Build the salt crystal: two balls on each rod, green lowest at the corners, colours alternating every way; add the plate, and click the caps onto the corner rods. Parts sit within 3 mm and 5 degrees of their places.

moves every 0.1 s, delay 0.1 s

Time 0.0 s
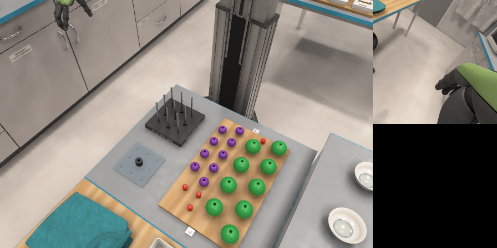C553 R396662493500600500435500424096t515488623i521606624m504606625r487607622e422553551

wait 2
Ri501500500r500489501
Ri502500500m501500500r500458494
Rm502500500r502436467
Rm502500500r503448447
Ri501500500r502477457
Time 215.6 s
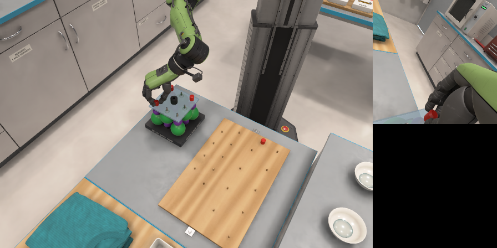C553 R473686411486599497403486482010t515532624i524557625m505557626r490543556e495640491

R502489500501506500500t500497500i500504500m500504500
R509482497502506499500m500503500
R517477494503503498500i500506500m500506500r500498504
R529484492504495496500r500499505
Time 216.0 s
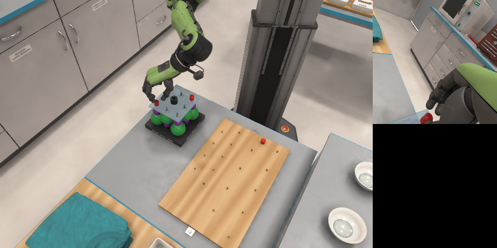C553 R476680410487599500401487489017t515529624i524561625m505561625r490543556e495642488

R538495491506488493500m501504500r500499505
R542501490506484492500i499501500r500499506
R542503489505483492500r500499505
R541504489504482492500
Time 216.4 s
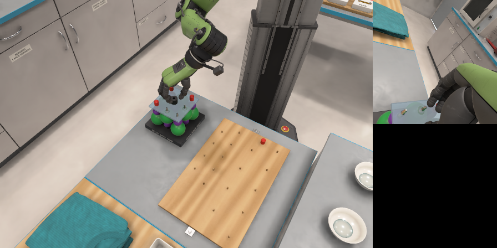C553 R489677407495600505404497474022t515528624i524565625m506565625r490541562e503648482

R541505489503482492500
R540504488502482493500r500500501
R540503488502482493500
R540502489501481494500
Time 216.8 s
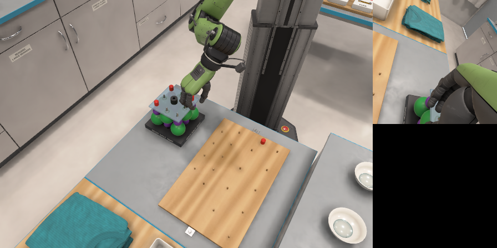C553 R509679402505599511416510447022t515528624i523565625m506565625r490540566e514656478

R539502489500481494500
R538502489499481495500
R538502488498481495500
R538502488498481496500
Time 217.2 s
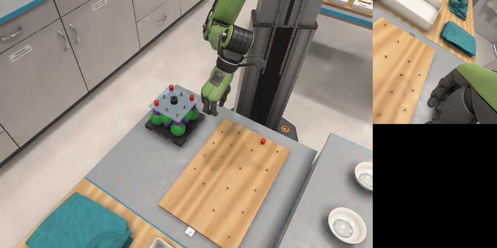C553 R525680397509599513435515425022t515528624i523565625m506565625r490540566e527662475

R538502488497482496500
R538502488496482497500
R538504488495481497500
R538507488494481498500
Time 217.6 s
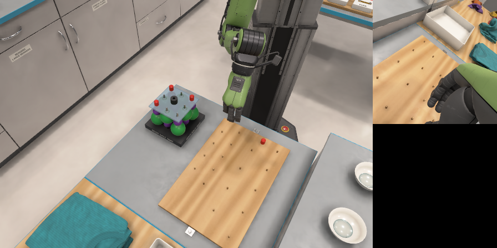C553 R539680393510599511456515412022t515528624i523565625m506565625r490540566e541665473

R538511488493482498500
R538521489493483499500
R537531491492484500500
R529542498493489500500
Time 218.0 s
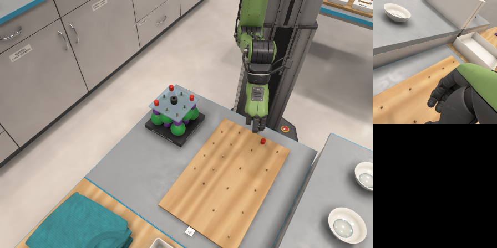C553 R556687387510599504485505401022t515528624i523565625m506565625r490540566e556667475

R520548505496494501500
R511541509498497501500
R505529509
R502516506
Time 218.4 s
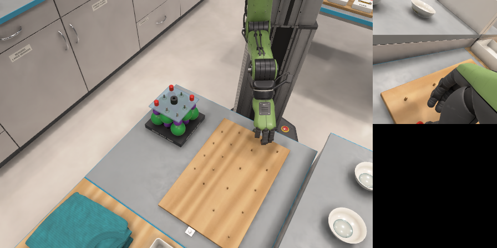C553 R564705388508600499494500400022t515528624i523565625m506565625r490540566e565666484

hold
hold
hold
R500505501
R501510502
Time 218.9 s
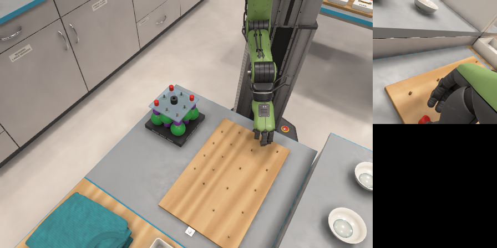C553 R564707389509600499494500400022t515528624i523565625m506565625r490540566e565666486

R501512502
R501511501500501500500t500504500i500497500m500496500
R500508501t500505500m500495500
Rt500505500i500497500m500495500
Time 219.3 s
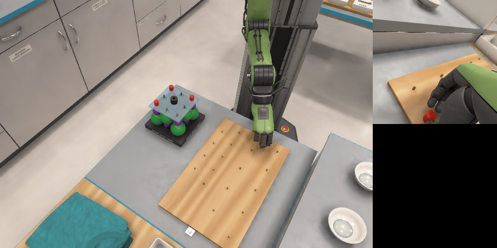C553 R564711390509600499493500400022t515528624i523565625m506565625r490540566e565666487

R500501500500500500500t500505500i500496500m500495500
Rt500504500m500495500
Rt500502500i500496500m500495500
Rt501503499i500500499m500499499
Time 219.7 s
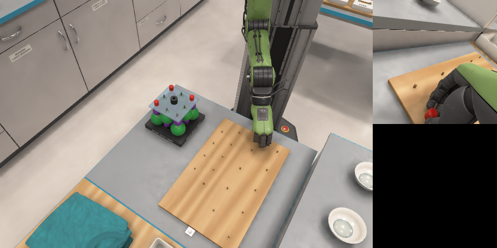C553 R564713390509600499493500400011t515534625i524560625m506559626r490540566e565666488

Rr500500498
Ri500501500r500500497
Rt500503499i500499500
R500498500
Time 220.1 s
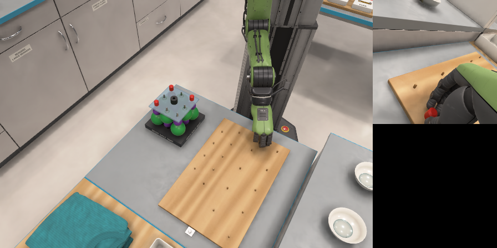C553 R564713390509600499493500400011t515535624i524561625m507559625r490540565e565666487

R500490500
R497480500500501500500
R484469502500506499500
R470464504500512498500
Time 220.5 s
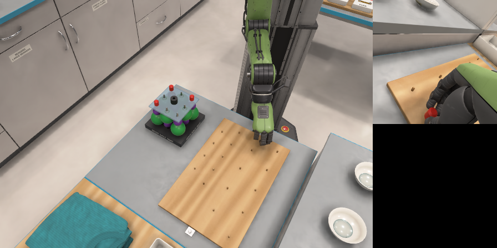C553 R564709390509600499492500400010t515535624i524561625m507559625r490540563e565666487

R462467505501516498500
R459475505501519497500
R459481504501520497500
R462485504501520498500
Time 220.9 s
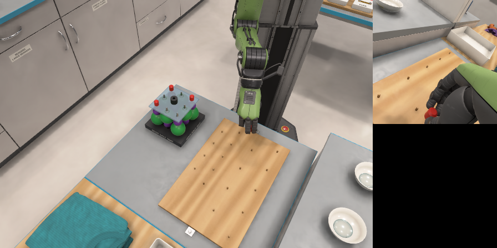C553 R552696392511599498474501403010t515535624i524561625m507559625r490540563e552666488

R464487504502519498500
R465488505502519498500
R466489505502520498500
R467490504502520499500
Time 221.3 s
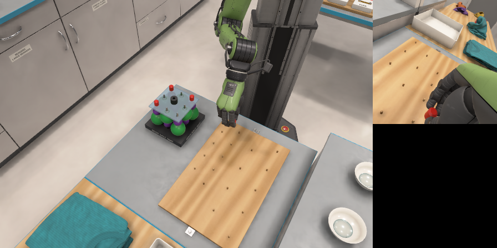C553 R534689394514599496445504417010t515535624i524561625m507559625r490540563e536664487

R467491504502520499500
R468492504502520500500
R468492504502520500500
R468492504501520501500
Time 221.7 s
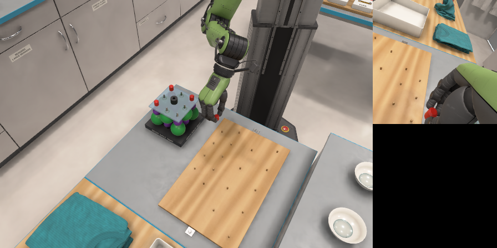C553 R522686395515599494425507434010t515535624i524561625m507559625r490540563e524661484

R467493505501519502500
R465493505501519503500
R462493505501519504500
R460494505501518505500
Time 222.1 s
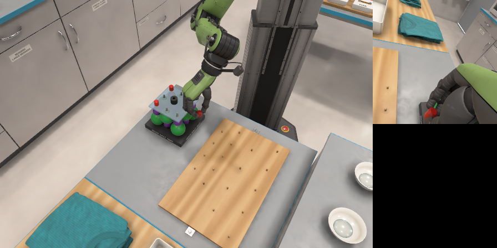C553 R507683397511599491408507462010t515535624i524561625m507559625r490540563e514656482

R465497505501513505500
R473499504501508504500
R486500502
R495499501500501501500
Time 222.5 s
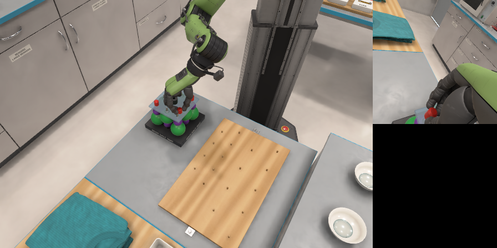C553 R493681399503600491402501480010t515535624i524561625m507559625r490540563e507651480

hold
hold
R501501500500499500500
R501502500500498500500
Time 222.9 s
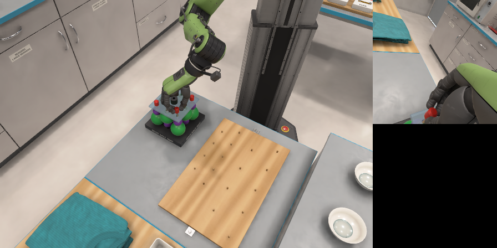C553 R491681399502600491402500482010t515535624i524561625m507559625r490540563e506651480

R501504501
R501505501500498500500
R501505500500498500500t499502500r500501499
R500506500500498500500
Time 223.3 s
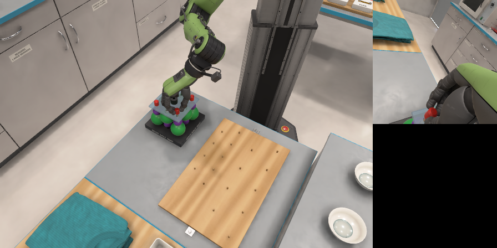C553 R491683399502600491402500479010t515535624i524561625m507559625r490540563e506651481

R500507500500497500500
R500507500500497500500
hold
hold
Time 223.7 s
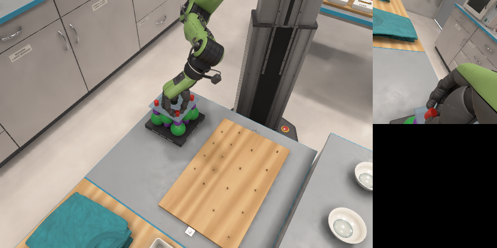C553 R491686399502600491403500476010t514534625i524561625m507559625r490541562e506651483

hold
R500501500t500508497i499496499m500497499
R501501500500499500500t501513495i499493498m499494498r500500498
R501503500500498500500t502517494i498491498m499492497r500500497
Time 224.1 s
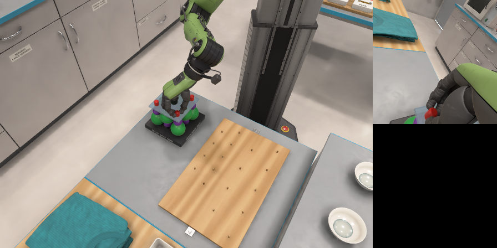C553 R491686399502600491403500476009t514535624i524560625m507558625r490541562e506651483

R500505500500498500500
R500506500500498500500i498491497r500501497
R500507501501498500500
Rr500501497
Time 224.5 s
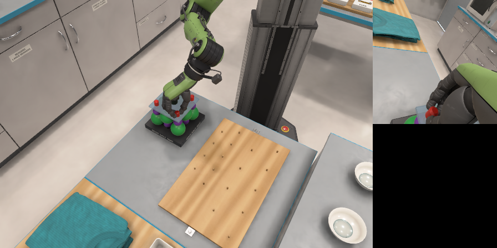C553 R491686399502600491404500473007t514537624i523560626m506558625r490541559e506651484

hold
R500503500501501499500
R500500500500503499500
R499498500
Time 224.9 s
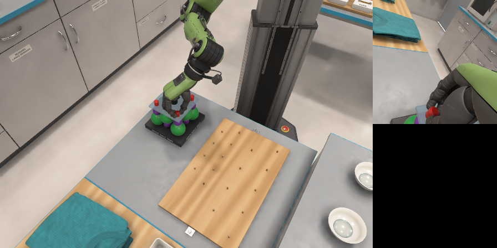C553 R491687399502600492404500473007t514537624i523560625m506558625r490542556e506651484

R500496500500502500500
hold
hold
Rt502512496i499493498m500496498
R500497500t501504499i500498499m500499499
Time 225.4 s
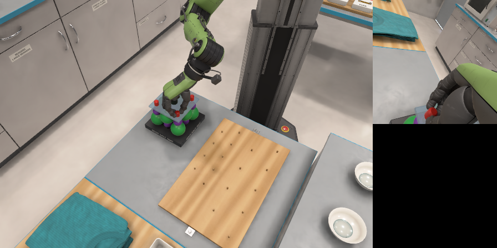C553 R491686399502600492403500476007t514536624i523560625m506557625r490542556e506651483

Rt500499500i500501500m500501500
R501496500500501500500t500498500i500502500m500503500
R501490500500504500500t500498499i500504500m500504500
R501482500500506500500t500497500m500504500
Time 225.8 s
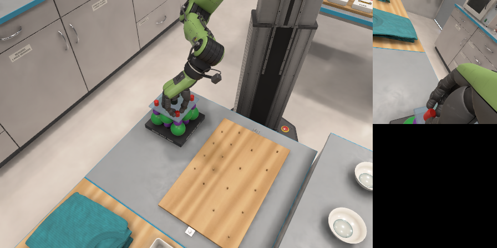C553 R491685400502600491403500477011t514534624i524562625m506559625r490542556e506651483

R504468499501506501500m500504500r500499501
R508457497501504501500t501495500i500503500m500505500r500499505
R515456495499497502500t501487500i500510500m500513500
R522463494497489502500t501480500i500518500m500520500r500499506
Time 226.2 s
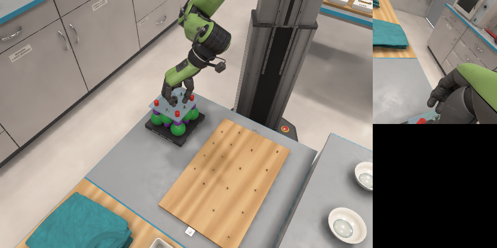C553 R493672399500600491401499484018t514531624i524565625m506563625r490542558e505650476

R528473492496485500500t500475500i500524500m500522501r500499505
R534479490496483499500t500476501i500526500m500526501r500499504
R539485487497482497500t500475498i500522499m501525500
R540490486498483496500t500483498i500513499r500500501
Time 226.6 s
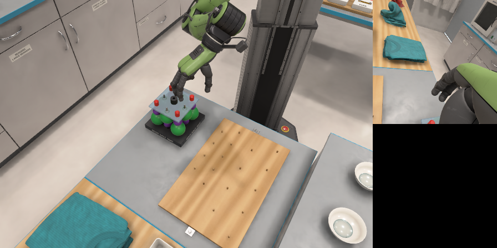C553 R504660395502599486406497465070t515505625i524591626m506589626r490540565e508652471

R534495488499486495500r500500501
R525498491500491496500i500503500
R513500495500495498500
hold
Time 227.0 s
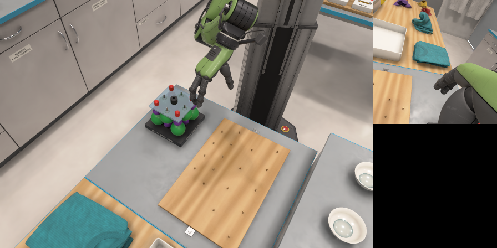C553 R519657390511598486416502446096t515488623i524605624m507606625r490540566e519657465

R501500500i500501500
hold
hold
hold
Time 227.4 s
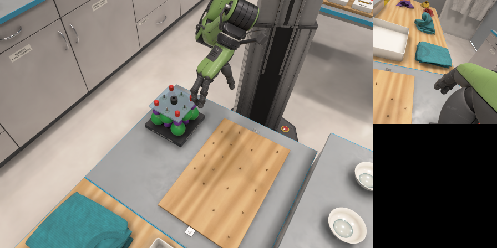C553 R519657390511598486416502445096t515488623i524606624m507606625r490540566e520657465

hold
hold
hold
hold
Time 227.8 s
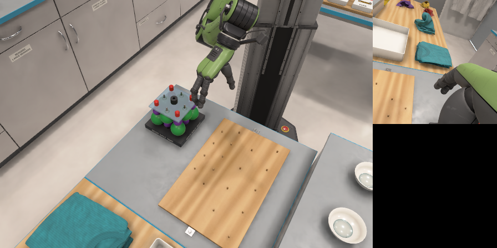C553 R519657390511598486416502445096t515488623i524606624m507606625r490540566e520657465

hold
hold
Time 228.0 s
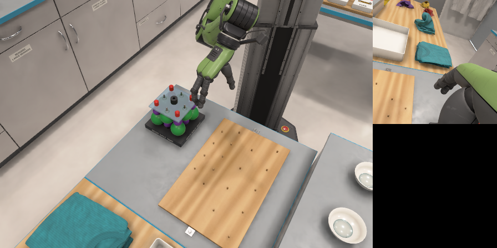C553 R519657390511598486416502445096t515488623i524606624m507606625r490540566e520657465

hold
hold
hold
hold
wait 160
done
